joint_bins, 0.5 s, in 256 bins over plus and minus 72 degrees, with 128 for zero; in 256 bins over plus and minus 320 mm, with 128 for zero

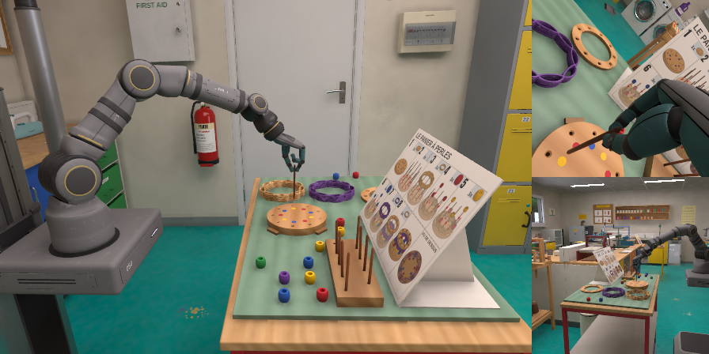R joints -52 38 -20 78 -20 37 51, 548 309 162, 3 -2 -100, 100 1 3, 0, tips 13 32 104, 13 47 105, 6 37 58. Torso joints 531. Base. Camera 539 -706 495, -7 94 -33, 100 6 -3

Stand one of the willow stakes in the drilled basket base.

127 129 127 127 127 129 129 0 128 128 128 128 128 128 128 128 128 128 128 128 128
